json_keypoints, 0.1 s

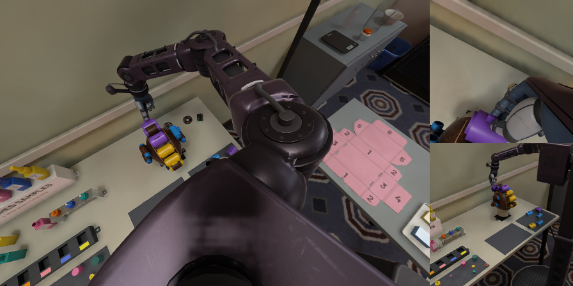R 529 -145 1010, -50 41 -76, 72 -30 -63, 1, tips 13 32 104, 19 45 105, 6 46 104, -9 36 47, -18 35 42. Base. Head -51 66. Camera 90 -50 1549, 25 -31 -91, -78 -63 0
{"arm": {"points": [588.8, -193.2, 1101.5, 521.1, -141.4, 1016.4, 536.0, -147.7, 1003.2], "thumb": [12.6, 31.7, 103.7], "index": [18.6, 44.5, 104.8], "middle": [6.3, 46.0, 104.3], "ring": [-8.7, 36.4, 46.7], "little": [-18.4, 35.5, 42.3]}, "base": [0.0, 0.0, 0.000], "head": [-0.891, 1.152]}

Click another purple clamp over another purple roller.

{"arm": {"points": [591.2, -193.6, 1103.4, 523.9, -141.7, 1018.0, 538.2, -147.8, 1005.5], "thumb": [15.2, 50.5, 95.9], "index": [17.1, 35.3, 101.0], "middle": [4.8, 37.7, 100.6], "ring": [-9.0, 35.8, 46.4], "little": [-18.1, 35.5, 42.2]}, "base": [-0.2, 0.2, 0.000], "head": [-0.888, 1.150]}
